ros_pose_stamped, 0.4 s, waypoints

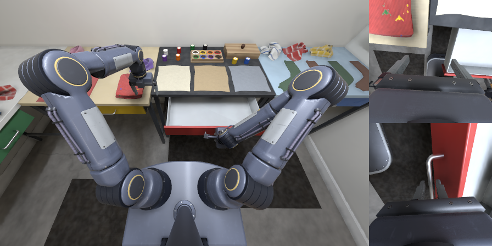R 339 -199 715, 42 0 -91, 91 -1 42, 28. L 536 219 903, 0 0 -100, 0 -100 0, 110. Base. Head 0 60. Camera 25 0 1427, 51 0 -86, 0 -100 0
right_pose: {position: {x: 0.3394, y: -0.1994, z: 0.7148}, orientation: {x: 0.693, y: 0.687, z: 0.153, w: 0.153}}
right_gripper: {position: 0.0278}
left_pose: {position: {x: 0.5358, y: 0.2187, z: 0.9028}, orientation: {x: -1.000, y: 0.000, z: 0.000, w: 0.000}}
left_gripper: {position: 0.1100}
base: {forward: 0.0000, left: 0.0000, turn_left: 0.000}
head: {pan: 0.001, tilt: 1.048}

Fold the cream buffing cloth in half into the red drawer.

right_pose: {position: {x: 0.3388, y: -0.1995, z: 0.7166}, orientation: {x: 0.693, y: 0.687, z: 0.154, w: 0.153}}
left_pose: {position: {x: 0.5366, y: 0.2181, z: 0.9025}, orientation: {x: -1.000, y: 0.007, z: 0.000, w: 0.000}}
base: {forward: -0.0001, left: 0.0000, turn_left: 0.000}
